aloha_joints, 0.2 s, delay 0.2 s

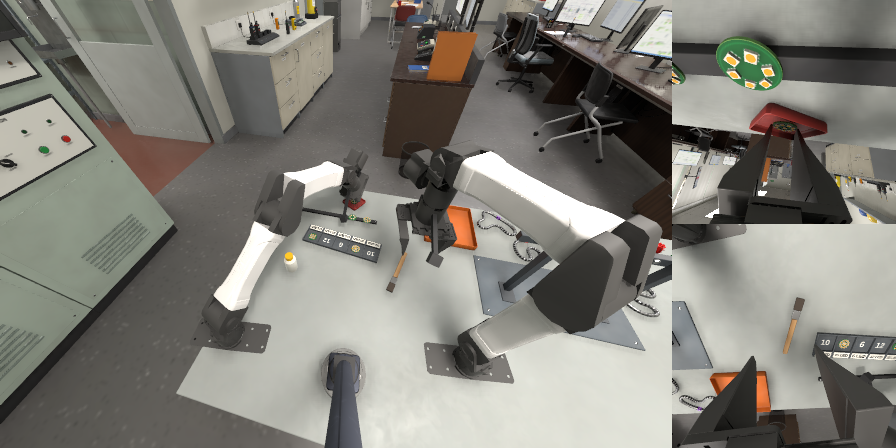R joints 29 -1 95 83 91 28, 258 -167 965, 5 2 -100, -3 100 1, 75. L joints 30 55 54 31 96 7, 596 5 817, 61 -22 -76, 35 94 0, 29. Camera -83 8 1442, 65 7 -75, 10 -99 0
[0.524, 0.966, 0.936, 0.545, 1.680, 0.128, 0.39, 0.515, -0.016, 1.660, 1.447, 1.581, 0.482, 1.00]

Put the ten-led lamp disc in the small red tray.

[0.524, 0.966, 0.935, 0.544, 1.681, 0.128, 0.59, 0.515, -0.016, 1.660, 1.447, 1.581, 0.482, 1.00]
